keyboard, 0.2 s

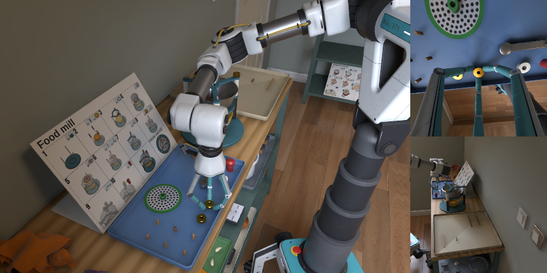R 17 699 589, 0 100 0, 88 0 47, 23, tips 0 -18 199, 15 9 199, -16 9 199. Base. Camera 717, 0 61 79, 100 -1 0

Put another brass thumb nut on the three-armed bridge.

> r16 w1 x15
